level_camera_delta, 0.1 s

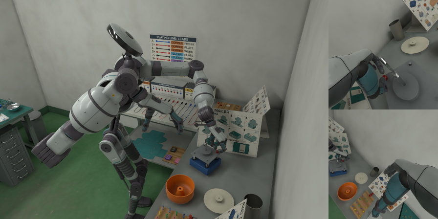R -29 553 789, 1 100 0, 99 -1 -11, 119, tips 21 -14 152, 30 130 154, 6 130 155. L 314 1000 1167, 4 100 -4, -69 6 72, 4, tips 23 -40 133, 29 -74 135, 9 -56 78. Base. Camera 1127, -2 51 86, 100 3 0

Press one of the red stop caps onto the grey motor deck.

R501500500t500500500i500500500m500500500 L500466500500500500505t501505500i498494500m500501505 B500500500
